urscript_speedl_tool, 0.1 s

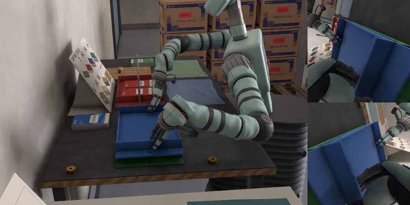R -31 559 1256, -45 89 -3, 6 0 -100, 23, tips 13 22 104, 18 57 105, 3 58 106. L -15 560 962, -46 89 -3, 6 0 -100, 23, tips 13 -22 105, 18 -57 106, 4 -58 105. Base. Camera 1444, -1 39 92, 100 3 0

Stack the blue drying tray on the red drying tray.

speedl(in_tool([0.000, 0.000, 0.000, 0.00, 0.00, 0.00]), a=5) # right
rq_move(195) # right
set_thumb([-0.002, 0.036, -0.001]) # right
set_index([0.000, -0.035, -0.001]) # right
set_middle([0.000, -0.042, -0.002]) # right
speedl(in_tool([0.000, 0.000, 0.000, 0.00, 0.00, 0.00]), a=5) # left
rq_move(196) # left
set_thumb([-0.001, -0.038, -0.001]) # left
set_index([0.000, 0.044, -0.001]) # left
set_middle([-0.001, 0.023, 0.003]) # left
set_base([0.000, 0.000, 0.00])
